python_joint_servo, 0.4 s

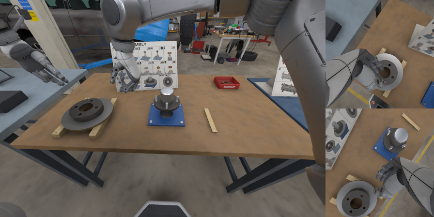R joints 125 27 -98 77 -47 70 -24, 525 198 190, 2 73 -68, 0 -68 -73, 27, tips 15 29 134, 25 73 135, 7 72 135, -11 44 72. L joints 107 100 -87 107 119 -88 96, 529 426 207, -14 -70 -70, -41 -61 68, 27, tips 15 -29 134, 26 -72 135, 7 -73 135, -11 -44 71. Torso joints 528. Base. Camera 138 6 414, 74 2 -67, 3 -100 0
right.servo_j([2.176, 0.470, -1.713, 1.347, -0.816, 1.229, -0.410])
right.gripper.move(0.027)
right.move_thumb(0.015, 0.029, 0.134)
right.move_index(0.025, 0.073, 0.135)
right.move_middle(0.007, 0.072, 0.135)
right.move_ring(-0.011, 0.044, 0.072)
left.servo_j([1.870, 1.745, -1.520, 1.865, 2.085, -1.536, 1.673])
left.gripper.move(0.027)
left.move_thumb(0.015, -0.029, 0.134)
left.move_index(0.026, -0.072, 0.135)
left.move_middle(0.007, -0.073, 0.135)
left.move_ring(-0.011, -0.044, 0.071)
torso.move(0.528)
base.move(0.000, 0.000, 0.000)

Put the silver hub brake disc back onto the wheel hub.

right.servo_j([2.068, 0.387, -1.737, 1.386, -0.887, 1.019, -0.304])
right.gripper.move(0.028)
right.move_index(0.025, 0.073, 0.136)
left.servo_j([1.743, 1.784, -1.579, 1.679, 2.120, -1.571, 1.789])
left.gripper.move(0.028)
left.move_index(0.026, -0.073, 0.135)
left.move_ring(-0.010, -0.044, 0.071)
